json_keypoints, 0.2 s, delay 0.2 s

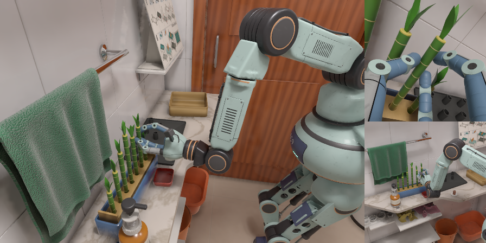R 617 189 175, 98 -22 2, -22 -98 1, 21, tips 0 -16 147, 17 11 148, -18 10 147. Base. Camera 420 768 594, 10 -85 -51, -99 -12 1
{"arm": {"points": [500.3, 215.4, 171.9, 621.8, 209.1, 174.7, 612.7, 168.8, 175.1], "thumb": [0.0, -15.6, 147.5], "index": [16.7, 10.8, 147.7], "middle": [-17.7, 10.4, 146.9]}, "base": [0.0, 0.0, 0.000]}

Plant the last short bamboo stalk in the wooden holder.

{"arm": {"points": [500.3, 215.4, 134.9, 620.2, 202.0, 137.7, 614.4, 176.0, 138.0], "thumb": [0.0, -10.9, 144.7], "index": [16.0, 7.0, 146.9], "middle": [-17.9, 7.9, 145.8]}, "base": [0.0, -0.2, 0.000]}
